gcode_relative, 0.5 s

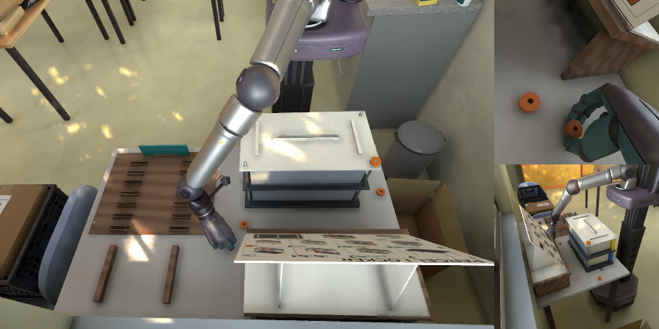R 552 -247 9, 0 0 -100, 77 64 0, 21, tips 15 27 125, 24 63 126, 6 65 125, -10 40 66, -21 39 59. Base. Camera 890 -114 917, -57 -7 -82, -3 100 -6

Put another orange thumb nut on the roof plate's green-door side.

G91 G1 X-4.0 Y0.5 Z47.8 A0.1 B0.1 C5.0 S5.5
M100 (thumb) -0.5 2.5 -0.8
M100 (index) -0.8 -2.4 -0.8
M100 (middle) 0.1 -2.4 -1.2
M100 (ring) 0.1 -0.1 -4.1
M100 (little) 0.7 0.0 -3.7
